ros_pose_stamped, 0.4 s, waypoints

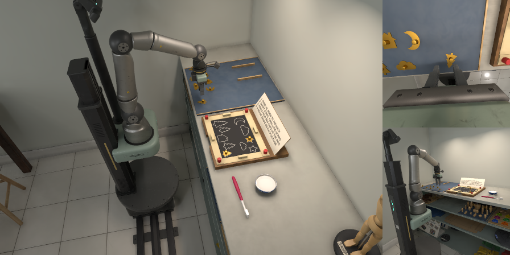R 409 62 77, 0 -1 -100, 0 -100 1, 32. Base. Camera 232 -1123 1010, 6 70 -71, 98 -16 -8
pose: {position: {x: 0.4093, y: 0.0622, z: 0.0768}, orientation: {x: 1.000, y: -0.001, z: 0.001, w: 0.003}}
gripper: {position: 0.0320}
base: {forward: 0.0000, left: 0.0000, turn_left: 0.000}

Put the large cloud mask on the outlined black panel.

pose: {position: {x: 0.3994, y: 0.1893, z: 0.0587}, orientation: {x: 1.000, y: 0.000, z: 0.001, w: 0.001}}
base: {forward: 0.0000, left: -0.0001, turn_left: 0.000}
